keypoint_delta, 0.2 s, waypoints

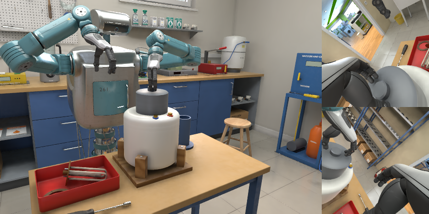R -219 91 896, 0 100 -1, 78 -1 -63, 80, tips 15 -1 124, 21 94 126, 4 94 125. L -32 165 972, 3 100 0, -2 0 100, 57, tips 15 -10 124, 22 -82 125, 3 -81 125. Base. Camera 1243, 1 26 97, 100 -3 0

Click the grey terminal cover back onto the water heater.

R499500499499499504507499500t500500500i500500500m500500500 L537448534499502517499500478t500510501i500489501m501488500 B500500500
